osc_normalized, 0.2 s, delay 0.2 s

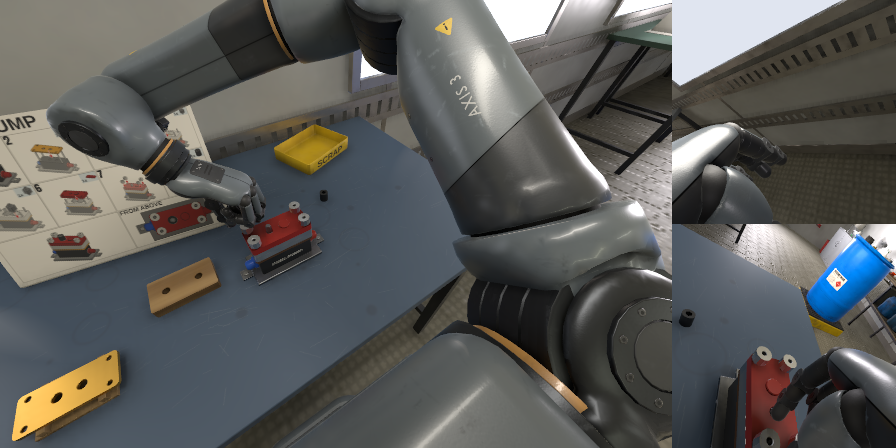R 467 -59 953, 1 0 -100, -46 -89 -1, 16, tips 17 24 124, 25 68 125, 6 44 75, -13 40 66. L 313 567 1011, 0 1 -100, -70 -71 -1, 96, tips 17 13 122, 29 -106 123, 6 -107 125, -18 -107 121. Base. Camera 118 -40 1285, 57 -35 -74, -52 -85 0

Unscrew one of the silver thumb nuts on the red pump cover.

[0.008, 0.007, 0.001, 0.004, 0.007, -0.707, 0.67, 0.000, 0.000, 0.000, 0.000, 0.000, 0.000, 0.000, 0.000, 0.000, 0.000, 0.000, 0.000, 0.000, 0.000, 0.000, 0.000, 0.000, 0.000, -1.00, 0.000, 0.000, 0.000, 0.000, 0.000, 0.000, 0.000, 0.000, 0.000, 0.000, 0.000, 0.000, 0.000, 0.000, 0.000]
